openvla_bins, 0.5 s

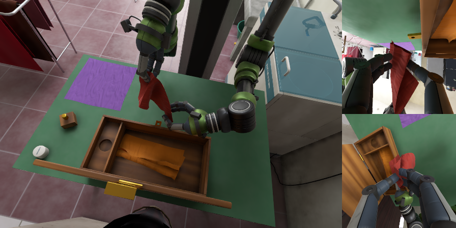R -63 -106 482, -16 64 75, 41 -65 64, 0, tips 0 -8 145, 12 6 145, -12 5 144. L -3 -4 604, -74 -26 61, -59 69 -42, 27, tips 0 22 146, 12 -22 147, -12 -22 147. Base. Camera 651, 8 -47 -88

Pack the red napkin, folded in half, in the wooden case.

128 128 128 128 128 128 0 128 128 128 128 128 128 128 128 128 128 128 128 128 128 128 0 128 116 123 128 137 125 128 137 125 128 128 128
